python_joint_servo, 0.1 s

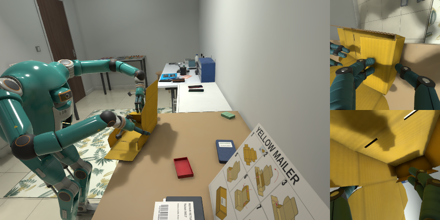R joints 56 50 -37 93 84 -46 -103, 592 -92 876, 38 71 -59, -78 59 21, 104, tips 0 -61 145, 12 60 147, -12 60 146. L joints 86 59 -72 85 111 -59 -57, 556 115 886, 4 -53 -85, 7 85 -52, 44, tips 0 31 146, 12 -30 147, -12 -31 147. Torso joints 449. Base. Camera 834 -971 1357, -10 91 -39, 99 8 -7
right.servo_j([0.977, 0.879, -0.654, 1.621, 1.474, -0.810, -1.801])
right.gripper.move(0.104)
right.move_thumb(0.000, -0.061, 0.145)
right.move_index(0.012, 0.060, 0.147)
right.move_middle(-0.012, 0.060, 0.146)
left.servo_j([1.503, 1.032, -1.251, 1.489, 1.933, -1.031, -0.993])
left.gripper.move(0.044)
left.move_thumb(0.000, 0.031, 0.146)
left.move_index(0.012, -0.030, 0.147)
left.move_middle(-0.012, -0.031, 0.147)
torso.move(0.449)
base.move(0.000, 0.000, 0.000)

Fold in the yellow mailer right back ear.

right.servo_j([0.979, 0.877, -0.655, 1.618, 1.477, -0.813, -1.803])
right.gripper.move(0.102)
right.move_thumb(0.000, -0.059, 0.146)
right.move_index(0.012, 0.060, 0.146)
left.servo_j([1.544, 0.966, -1.293, 1.427, 1.871, -1.071, -0.982])
left.gripper.move(0.015)
left.move_thumb(0.000, 0.010, 0.140)
left.move_index(0.012, -0.013, 0.143)
left.move_middle(-0.012, -0.015, 0.143)
